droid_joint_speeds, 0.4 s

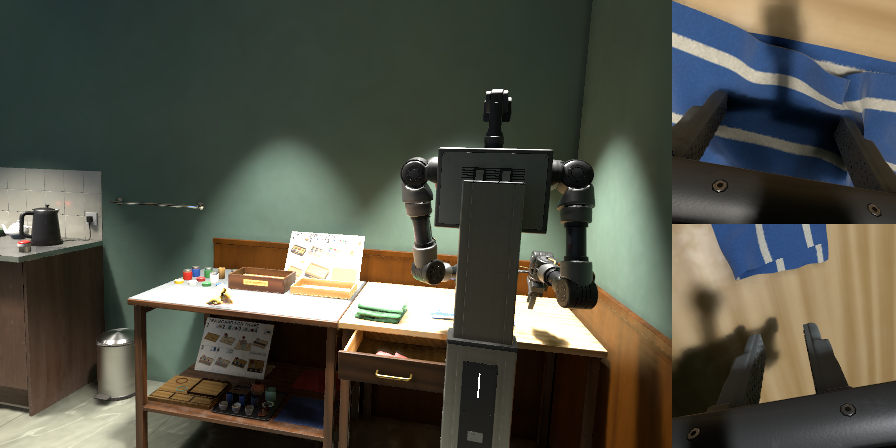R joints -18 5 -15 124 13 -82 -89, 355 -196 912, 37 9 -92, 93 3 38, 33. L joints 7 -6 -44 81 39 -81 6, 411 34 815, 16 0 -99, 1 -100 0, 91. Torso joints 939. Base. Camera -1644 58 1423, 95 28 -12, 28 -96 3

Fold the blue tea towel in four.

[0.00, 0.00, 0.00, 0.00, 0.00, 0.00, 0.00, 0.70, 0.00, 0.00, 0.02, -0.01, -0.01, 0.01, 0.00, 0.26, 0.000, 0.000, 0.000, 0.000]
